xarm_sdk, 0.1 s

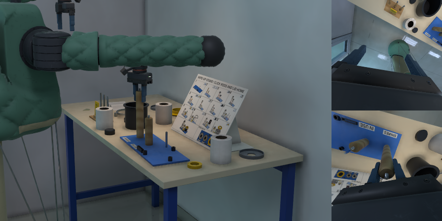R 604 -19 193, 0 0 -100, -22 98 0, 33. L 486 421 485, 0 0 -100, 0 -100 0, 110. Base. Camera -720 -1828 697, 61 75 -24, 78 -63 0
right.set_servo_cartesian([603.9, -18.5, 192.8, 179.9, 0.0, -167.2])
right.set_gripper_position(257)
left.set_servo_cartesian([485.6, 421.0, 485.1, 180.0, 0.1, 0.0])
left.set_gripper_position(850)
base.move(0.0, 0.0, 0.0)

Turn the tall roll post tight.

right.set_servo_cartesian([602.2, -17.7, 192.4, 180.0, 0.0, -196.7])
right.set_gripper_position(0)
left.set_servo_cartesian([485.3, 421.0, 485.3, 179.9, 0.1, 0.0])
base.move(0.0, -0.2, 0.0)
